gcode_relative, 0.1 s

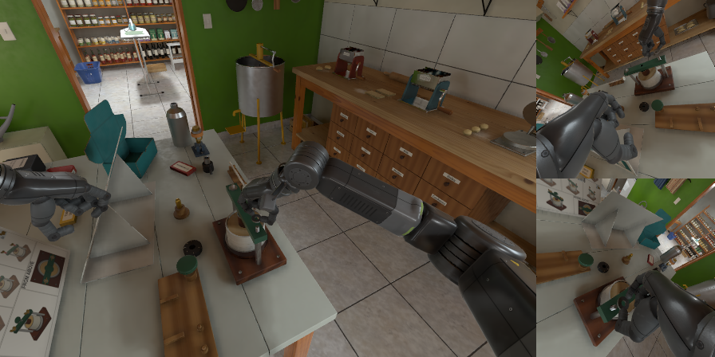R 502 -25 207, 1 0 -100, 63 77 1, 10, tips 18 29 107, 18 64 107, 6 44 65, -10 42 57, -22 42 52. L 421 301 311, 0 -1 -100, -77 64 0, 18, tips 17 -24 106, 17 -70 108, 6 -44 74, -10 -40 66, -22 -39 59. Base. Camera 81 -7 665, 78 -8 -62, -10 -99 0

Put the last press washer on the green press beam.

T1 G91 G1 X0.1 Y-0.1 Z-2.5 A0.0 B0.0 C0.0 S0.0
